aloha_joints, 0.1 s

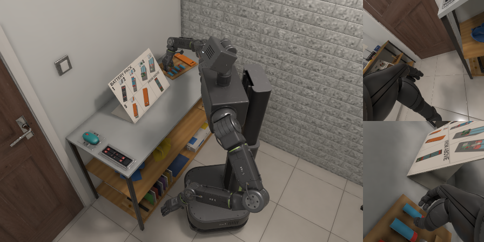R joints -33 75 22 47 114 -73 -94, 249 -698 817, -18 -13 -98, 79 58 -22, 24, tips 13 21 104, 20 57 105, 5 57 105, -9 34 55, -18 32 50. L joints -37 58 -5 123 13 -42 48, 331 330 733, 0 0 -100, -100 0 0, 81, tips 13 10 103, 18 -89 104, 3 -89 105, -11 -90 102, -24 -88 86. Torso joints 712. Base. Camera 349 996 2116, -7 -67 -74, -99 12 -1
[-0.639, 1.010, -0.090, 2.145, 0.229, -0.741, 0.835, 1.00, 0.013, 0.010, 0.103, 0.018, -0.089, 0.104, 0.003, -0.089, 0.105, -0.011, -0.090, 0.102, -0.024, -0.088, 0.086, -0.573, 1.303, 0.385, 0.820, 1.986, -1.270, -1.639, 0.30, 0.013, 0.021, 0.104, 0.020, 0.057, 0.105, 0.005, 0.057, 0.105, -0.009, 0.034, 0.055, -0.018, 0.032, 0.050, 0.712, 0.000, 0.000, 0.000]

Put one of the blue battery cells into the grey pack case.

[-0.637, 1.009, -0.091, 2.144, 0.228, -0.741, 0.834, 1.00, 0.013, 0.010, 0.103, 0.018, -0.089, 0.104, 0.003, -0.089, 0.105, -0.011, -0.090, 0.102, -0.024, -0.088, 0.086, -0.427, 1.290, 0.239, 0.762, 1.973, -1.261, -1.682, 0.29, 0.013, 0.021, 0.105, 0.020, 0.057, 0.106, 0.005, 0.058, 0.105, -0.009, 0.034, 0.056, -0.018, 0.032, 0.050, 0.712, 0.000, 0.000, 0.000]
